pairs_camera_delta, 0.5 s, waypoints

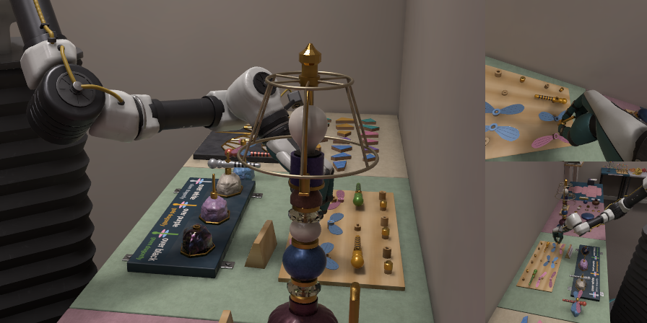R 113 86 1170, 1 95 30, 80 17 -57, 1, tips 15 36 124, 16 60 125, 7 45 63, -10 43 56, -22 42 51. Base. Camera 526, 0 -95 -30

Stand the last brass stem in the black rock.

position x=-141 y=-16 z=+3 rotation rx=+0.2 ry=+12.2 rz=+4.1 grip=-1 thumb thumb_x=+1 thumb_y=+10 thumb_z=-3 index index_x=+1 index_y=-10 index_z=-3 middle middle_x=+0 middle_y=+0 middle_z=+0 ring ring_x=+0 ring_y=-1 ring_z=+0 little little_x=+1 little_y=-1 little_z=+0 | base forward=+0 left=+0 turn_left=+0.0
